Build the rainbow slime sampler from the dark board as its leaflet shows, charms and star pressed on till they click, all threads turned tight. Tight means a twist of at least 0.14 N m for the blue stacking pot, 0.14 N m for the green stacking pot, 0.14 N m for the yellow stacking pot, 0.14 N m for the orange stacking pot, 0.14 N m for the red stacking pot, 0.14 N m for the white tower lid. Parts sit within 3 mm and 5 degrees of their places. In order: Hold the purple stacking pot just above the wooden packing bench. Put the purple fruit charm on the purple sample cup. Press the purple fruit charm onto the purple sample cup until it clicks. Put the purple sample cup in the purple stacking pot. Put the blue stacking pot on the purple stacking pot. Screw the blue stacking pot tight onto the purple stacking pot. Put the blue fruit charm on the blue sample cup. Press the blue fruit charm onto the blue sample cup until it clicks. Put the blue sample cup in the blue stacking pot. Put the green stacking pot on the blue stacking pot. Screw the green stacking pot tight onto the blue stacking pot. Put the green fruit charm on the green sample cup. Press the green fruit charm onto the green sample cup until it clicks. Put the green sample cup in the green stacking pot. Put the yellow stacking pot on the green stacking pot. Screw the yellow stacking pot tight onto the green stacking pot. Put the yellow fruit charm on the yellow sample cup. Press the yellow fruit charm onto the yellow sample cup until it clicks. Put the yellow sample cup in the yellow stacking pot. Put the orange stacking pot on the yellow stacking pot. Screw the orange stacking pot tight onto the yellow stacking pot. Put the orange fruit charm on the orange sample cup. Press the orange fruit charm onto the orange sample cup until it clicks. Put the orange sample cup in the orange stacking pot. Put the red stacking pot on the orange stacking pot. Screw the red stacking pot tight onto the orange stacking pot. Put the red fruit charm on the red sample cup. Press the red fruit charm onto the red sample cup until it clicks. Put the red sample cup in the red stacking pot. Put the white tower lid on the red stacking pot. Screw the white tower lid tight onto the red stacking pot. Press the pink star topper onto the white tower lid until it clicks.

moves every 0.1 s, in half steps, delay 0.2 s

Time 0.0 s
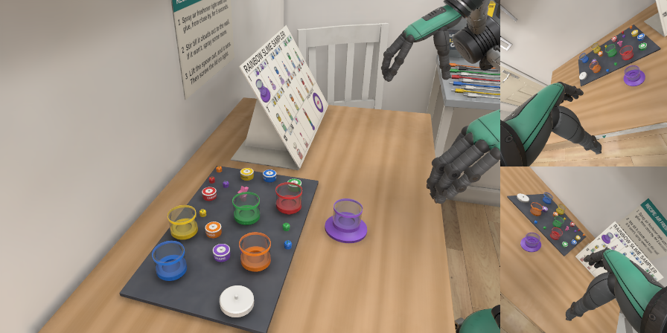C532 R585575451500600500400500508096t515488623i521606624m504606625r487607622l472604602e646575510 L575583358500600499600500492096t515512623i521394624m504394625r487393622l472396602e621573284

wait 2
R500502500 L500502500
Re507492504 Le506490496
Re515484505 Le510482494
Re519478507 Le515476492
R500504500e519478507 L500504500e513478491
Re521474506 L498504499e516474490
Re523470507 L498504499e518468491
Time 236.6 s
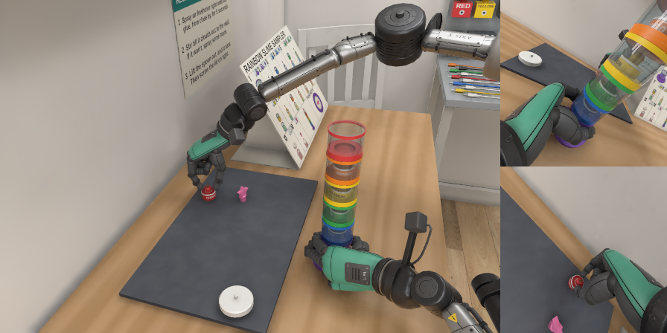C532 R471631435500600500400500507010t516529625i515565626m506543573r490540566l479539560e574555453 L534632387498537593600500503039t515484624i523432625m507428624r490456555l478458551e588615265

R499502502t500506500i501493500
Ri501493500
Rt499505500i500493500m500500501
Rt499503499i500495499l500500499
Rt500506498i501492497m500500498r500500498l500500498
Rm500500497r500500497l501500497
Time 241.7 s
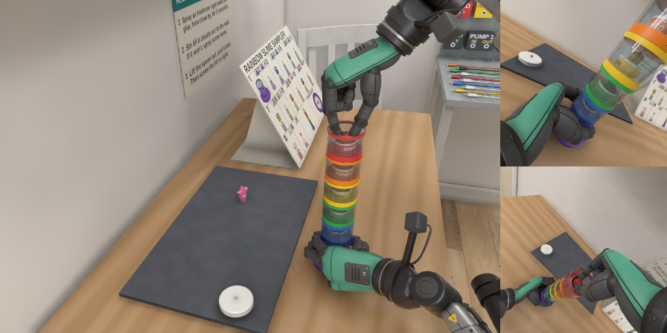C532 R534572384500600500400500508003t516534625i516558626m506545566r490542559l479541553e595524461 L534632387498538593600500502039t515484624i524432625m506428625r490456555l478458551e588615265

Rt500499500
Rt500498500i500501500
Rt501498500i500502500
Rt500497500i499504500
Rt500494499i499508499m500500502r500500502l500500502
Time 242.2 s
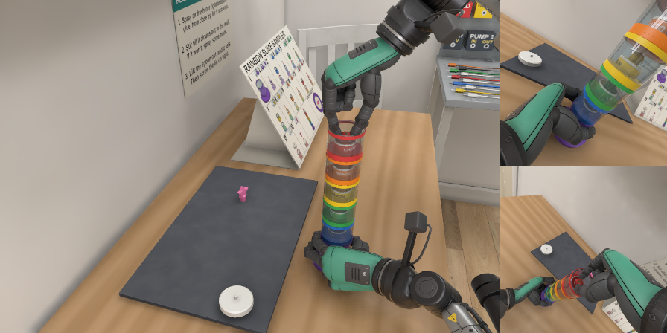C532 R534572384500600500400500508004t516533625i516559626m506545566r490542559l479541553e595524461 L534632387498538593600500502039t515484624i525432625m506428625r490456555l478458551e588615265

Rm500501503r500499505l500499504
Rt499493500i499509500m500499506
Rt499492501m500498504r500498503l501499503
Rt499495501i499506501m500499504r500499503l501499503
Rt500501500i500500501m500500501r500500501l500500501
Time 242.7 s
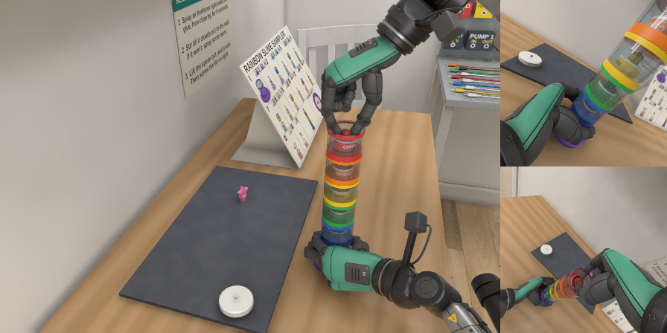C532 R534572384499600500400499508004t516533623i516560624m506544571r490541563l478540557e595524461 L534632387498538593600500502039t515484624i525432625m506428625r490456555l478458551e588615265

R500492500t500503500i500499500m500500498r500501498l500500498
R500472500m500500497r500500497
R500454500i500497499m500500497r500500497l501500497e510482494
R501450498m500500497r500500497
R500462500m500500497l500501498
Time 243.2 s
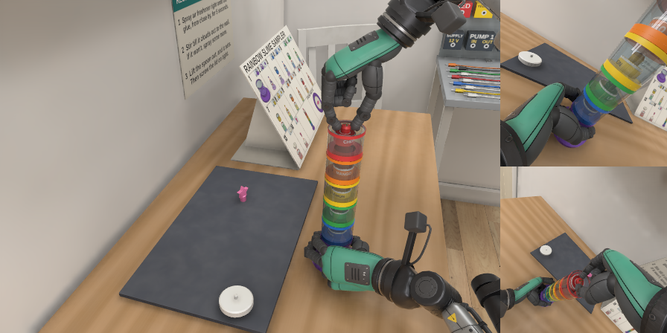C532 R534568384500600500400500508004t516533623i516560624m506544571r490540563l479539557e595523461 L534632387498538593600500502039t515484624i525432625m506428625r490456555l478458551e588615265

R500480500m500500497r500501498
R500494500i500499500l500501499
Rt500502500
Rt500501500i500499500m500500501r499500500
R502508501i500500501m500500502r499500501l500500501
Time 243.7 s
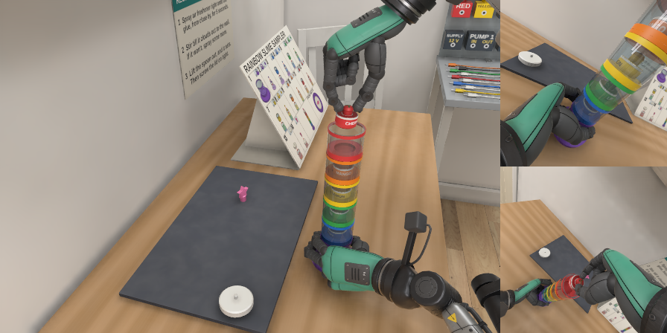C532 R534562384500600500400500508004t516533624i516560625m507544567r491541560l479540554e597520460 L534632387498538593600500502039t515484624i525432625m506428625r490456555l478458551e588615265

R504526504m500500503r500500502l500499502
R504538504498500499500i500499500m500500503r500500503
R504540502t499497501i499502500l500500502
R500534500m500500502r500500502l500500502
R500526500m500500502r500500502
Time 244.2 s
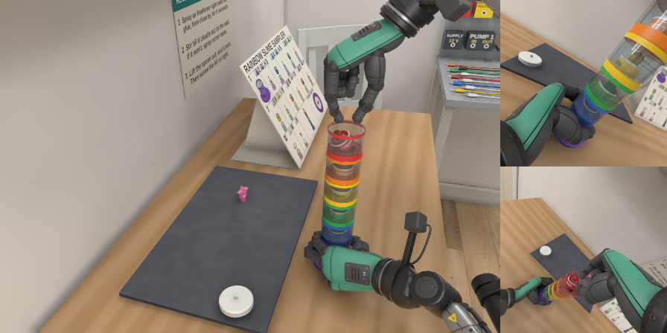C532 R534567385500600500400500508003t516534624i516560625m507544570r490541562l478540556e597522461 L534632387498538593600500502039t515484624i525432625m506428625r490456555l478458551e588615265

R500516500i500501500m500500502r500500502l500500502
Rt500498500m500500502r500500502
Rt500497500i500503500m499500502l501500501
R500504500t500496500r500499501
Rt499495501m500500501l501499501
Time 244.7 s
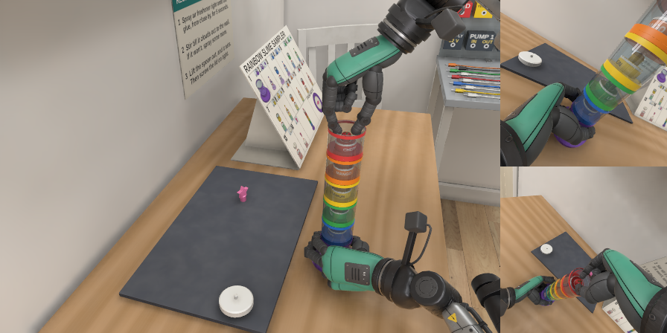C532 R534572385500600500400500508004t515533624i516561625m506543573r490541565l478540559e596524462 L534632387498538593600500502039t515484624i525432625m506428625r490456555l478458551e588615265

Rt499492501i499507501
Rt499491501i498508501
R500500500t499491501i498509501
Rt499490502i498510502
R503488499t499489502i498511502e504490496
R503470499t499488502i498511502e507486495
R500456500i499510501e508484493
R500452500t499491501i499505501
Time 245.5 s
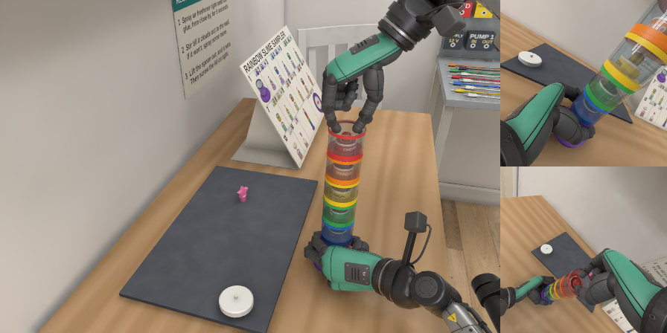C532 R534571385500600500400500508007t515532624i515563625m506544574r490540566l479539560e596524462 L534632387498538593600500502039t515484624i525432625m506428625r490456555l478458551e588615265

R501462498t500502500i500496500 Lt502464490m500516494
R500482500t501506499i501494499
Rt501507499
hold
Ri500499500
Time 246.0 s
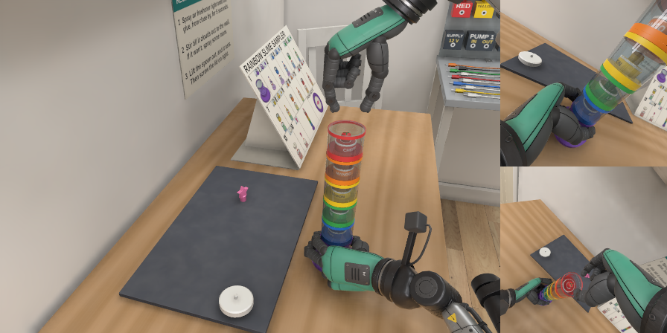C532 R534562385500600500400500508015t515525625i515567626m507543574r490540566l479539560e597521460 L534632387498538593600500502039t515484624i525432625m507428624r490456555l478458551e588615265

R492500494500492500500t500494500i500507500
R474504485502474501500t500488500i500512500
R452508471502454501500t500483500i500517500
R431512459501434498500t500483500i500516500
R424516455500428500500t500489500e453528483
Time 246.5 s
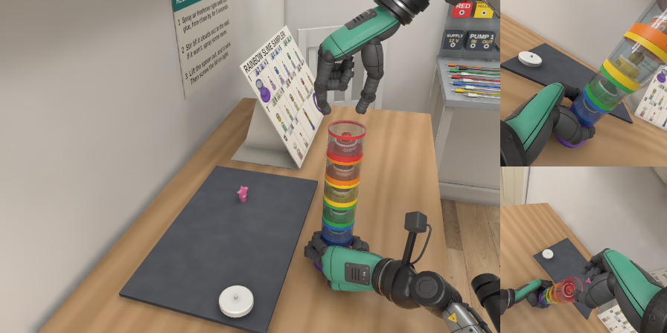C532 R531562383500600501400500496025t515519624i515575625m506543574r490540566l479539560e596522460 L534632387498538593600500502039t515484624i525432625m507428625r490456555l478458551e588615265

R429524458499434502500e453528479
R441544466497442501500e455536482
R450572471497450501500e456546485
R453594474499454502500e454556484
R453606474500456500500e453560479
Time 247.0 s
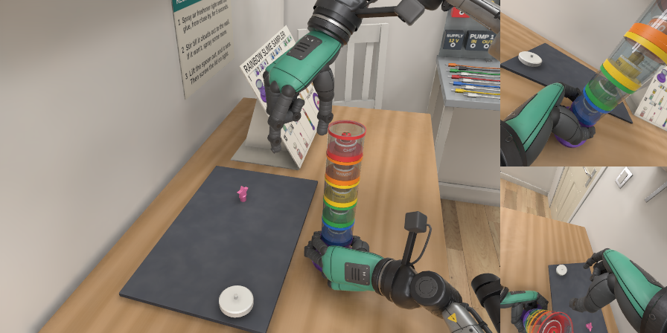C532 R514570372501600501418501442045t515505624i515588625m506543574r490540566l479539560e584529456 L534632387498538593600500502039t515484624i525432625m507428625r490456555l478458551e588615265

R453610472498456499500e453562472
R454610471497456501500
R453610472499456502500
R453612472499456502500
R455610473499456502500
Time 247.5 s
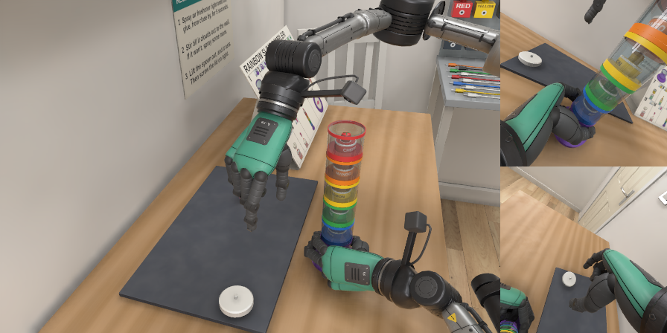C532 R503595366501600500444501417046t515505624i515588625m506543574r490540566l479539560e572544449 L534632387498538593600500502039t515484624i525432625m507428624r490456555l478458551e588615265

R457606474500458500500e464572424
R464590478500466500500e472558426
R477566484499476502500e483542445
R488540492499486502500
R495516497
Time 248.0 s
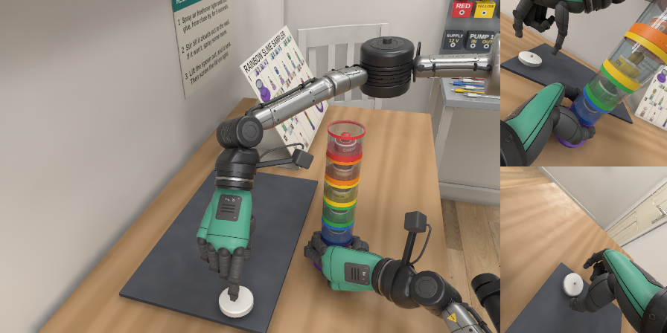C532 R491624359501600500480500402046t515505624i515588625m506543574r490540566l479539560e561564431 L534632387498538593600500502039t515484624i525432625m507428624r490456555l478458551e588615265

hold
hold
hold
R496516498
R494532499
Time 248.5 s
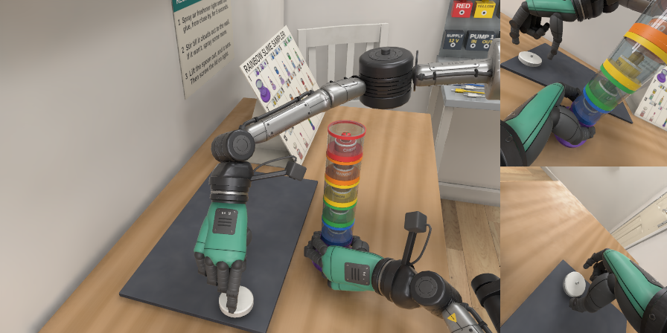C532 R490627358500600500484500401046t515505624i515588625m506543574r490540566l479539560e560567427 L534632387498538593600500502039t515484624i525432625m507428624r490456555l478458551e588615265

R496538498
R498532499
R500518500
hold
hold
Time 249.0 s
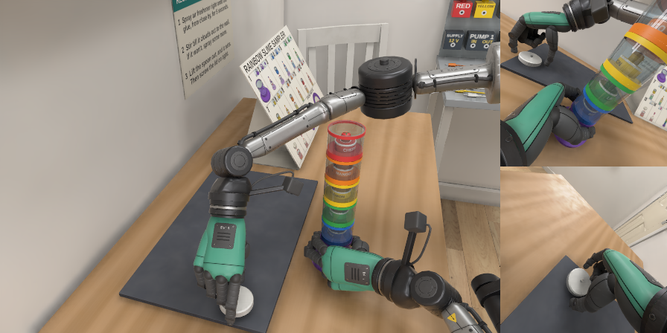C532 R489635358500600500484500401046t515505624i515588625m506543574r490540566l479539560e560571424 L534632387498538593600500502039t515484624i525432625m507428624r490456555l478458551e588615265

Rt500503500i500497500
Rt500505500i500495500
Rt500505500i500495500
Rt500504500i500495500
Rt500504500i500495500
Ri500495500
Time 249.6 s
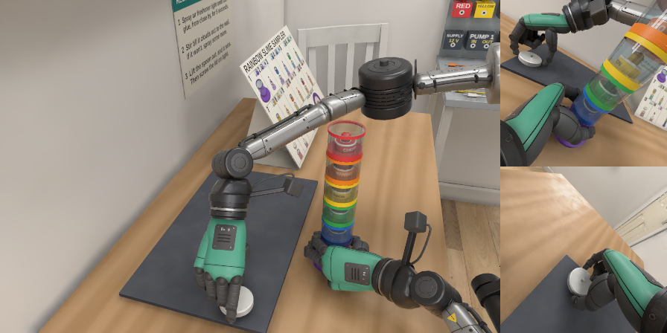C532 R489635358500600500484500401039t515509624i515584625m506543574r490540566l479539560e560571424 L534632387498538593600500502039t515484624i525432625m507428624r490456555l478458551e588615265

Rt500499500i500499500
Rt500506500i500493500m500500499r500500499l500500499
Rt501514499i501487499m500500497r500500497l500500497
Rt501520497i501482497l501500497 Lt503464490i497516495
Rm500500497r500500497
Rt501520497i502480496m500500497r500500497l501501497
Rm500500497
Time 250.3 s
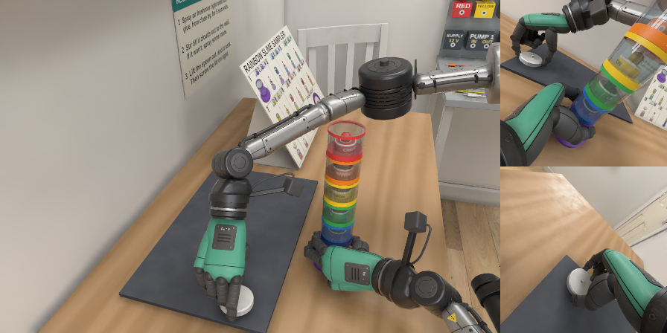C532 R489635358500600500484500401034t515512625i515579626m506544572r490540564l479539558e560571424 L534632387498538593600500502039t515484624i525432625m507428624r490456555l478458551e588615265

Rm500500497r500500497l500500498
Rm500500497r500500497l500500498
R500496500
R502478501m500500497r500501498l500501498
R505454503500498500500
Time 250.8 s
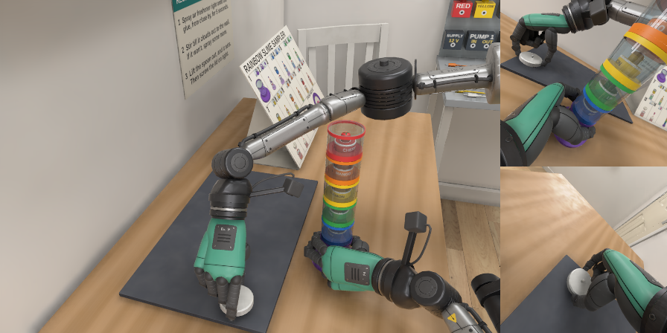C532 R489635358500600500484500401033t515513624i515578625m507544567r490540560l479540554e560571424 L534632387498538593600500502039t515484624i524432625m507428624r490456555l478458551e588615265

R518426509500488500500
R531406518500478500500m500501498r499501499l500501499e506452537
R542394523500472500500e509448540
R546390525500470500500e510452534
R549392527501466498500r500502499e513456529
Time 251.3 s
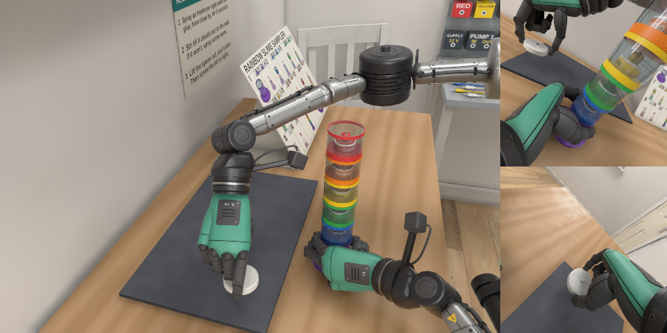C532 R492621360499600500492500400033t515513624i515578625m507544564r490541557l479541552e561565430 L534632387498538593600500502039t515484624i524432625m507428624r490456555l478458551e588615265

R553394528501464498500e511458523
R556396530501462498500e512462521
R558396531501460498500e512460517
R560398532501460498500e511464514
R560398532501460498500e509462509
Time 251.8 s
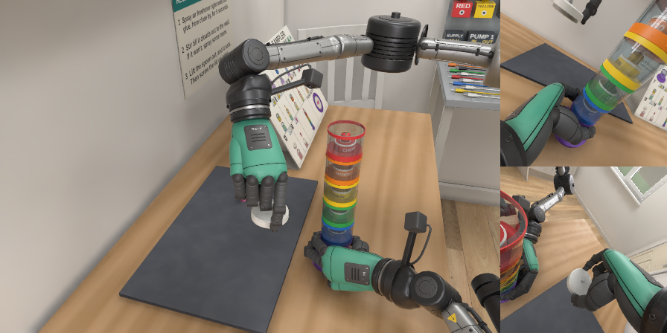C532 R504596366499600500518500402033t515513624i515578625m507545562r490543556l478541551e564553438 L534632387498538593600500502039t515484624i524432625m507428624r490456555l478458551e588615265

R558404531502460496500e511464505
R558414531502460496500e508466502
R566436537501454498500e512478512
R573456541501448498500e514492521
R563474536499456497500e511498519
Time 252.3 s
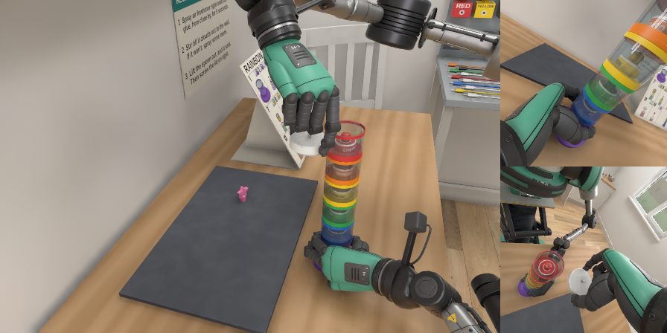C532 R519570374499600500551501414033t515513624i515578625m507545562r490543556l478541551e567544441 L534632387498538593600500502039t515484624i524432625m507428624r490456555l478458551e588615265

R544484524502470496500
R525490512502482496500
R513494506501490498500
hold
hold
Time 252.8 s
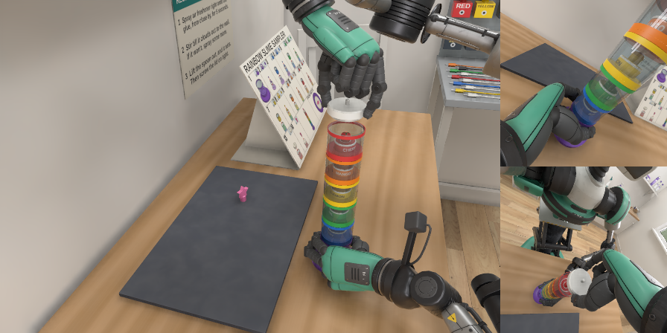C532 R533561383499600500578501437033t515513624i515578625m507545562r490543556l478541551e570543446 L534632387498538593600500502039t515484624i524432625m507428624r490456555l478458551e588615265

hold
R500512500
R501524503501500498500
R500528504
R501524503
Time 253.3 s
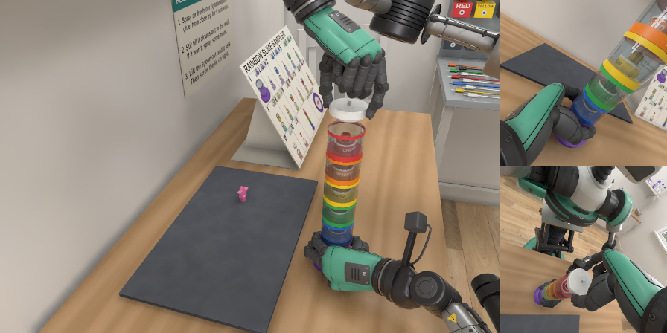C532 R534563383500600500579500439033t515513624i515578625m507545562r490543556l478541551e570543446 L534632387498538593600500502039t515484624i524432625m507428624r490456555l478458551e588615265

R500520500498500499500
R500516500498504499500
R500510500500530500500e520502528
R502504501500558500500e535498546
R502504501500584500500
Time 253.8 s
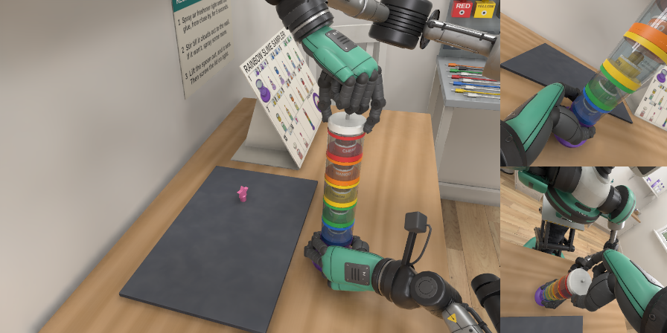C532 R534568384501600499579499438034t515513624i515578625m507545562r490543556l478541551e571546448 L534632387498538593600500502039t515484624i524432625m507428624r490456555l478458551e588615265

R500504500499600502500
R500504500499608502500e574494570
R500504500497610501500
R501504498497610501500
R501504498497610501500
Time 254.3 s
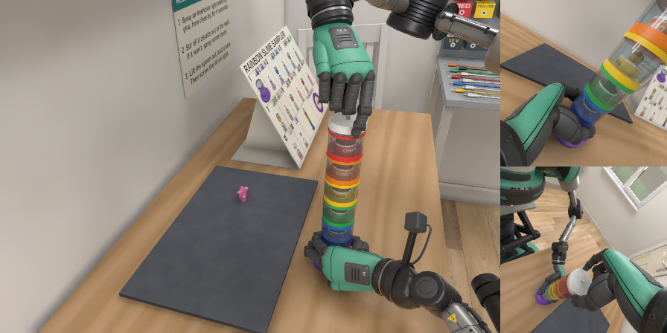C532 R534568384500600501507501400034t515513624i515578625m507545562r490543556l478541551e583545462 L534632387498538593600500502039t515484624i524432625m507428624r490456555l478458551e588615265

R501504498497610501500e548478524
R501504498497610501500
R501504498499610502500
R501506498499610502500e491454478
R499504497499610502500
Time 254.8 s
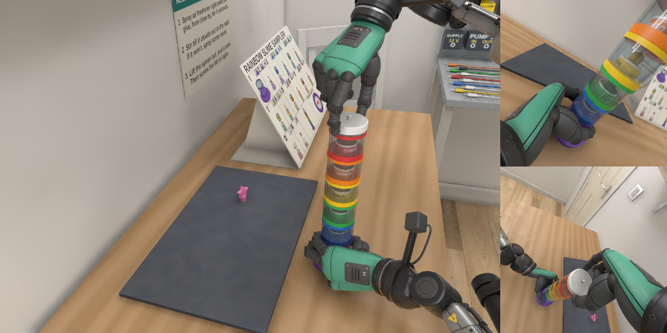C532 R534568384500600500421500439034t514513624i515578625m507545562r490543556l478541551e597541470 L534632387498538593600500502039t515484624i524432625m507428624r490456555l478458551e588615265

R498504499502610501500
R500504500502610501500e452436429
R500504500502610501500
R501504498502610501500e459434408
R501504498502608501500e478420395
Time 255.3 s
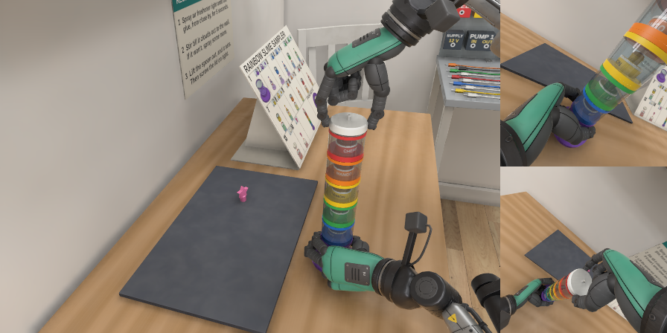C532 R534568384500600499402500522034t513513624i515578625m507545562r490543556l478541551e589527459 L534632387498538593600500502039t515484624i524432625m507428624r490456555l478458551e588615265

R501504498502610501500e491422393
R500502500502608501500e492442400
R500502500501596498500e494458412
R500502500501578498500
R500502500500546500500
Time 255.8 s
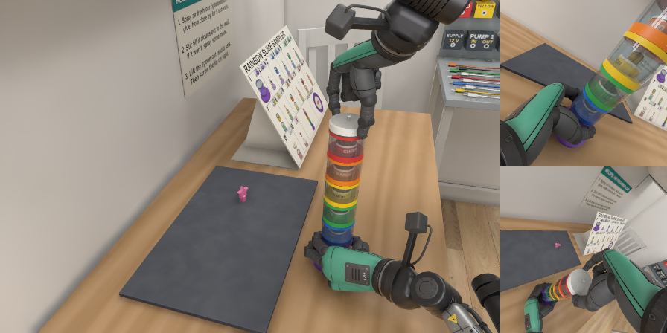C532 R534568384500600500472500596034t514513624i515578625m507545562r490543556l478541551e584510435 L534632387498537593600500502039t515484624i524432625m507428624r490456555l478458551e588615265

hold
Rt504521497
hold
Rt502516498i501486498
Rt499505500i500495500
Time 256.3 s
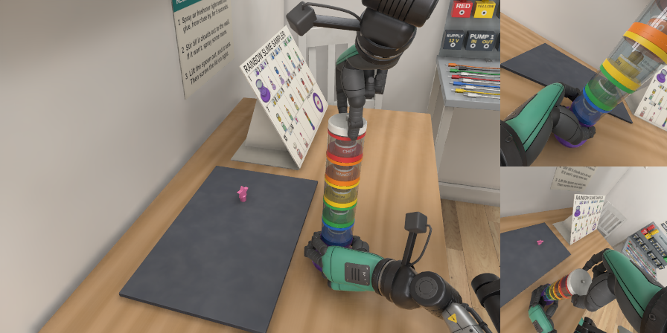C532 R534568384500600500499500600034t515513624i515578625m507545562r490543556l478541551e583507427 L534632387498538593600500502039t515484624i524432625m507428624r490456555l478458551e588615265

Rt499500500i500501500
Rt499499500i500501500 Lt501465490
Rt499498500i500501500
Rt499497500i500501500
Rt500495500i501505500m500500502r500499501l500499501
Rt501494500i501508500m500499506r500497503l501498503
Rt501496500i500506500r500498506l501498505
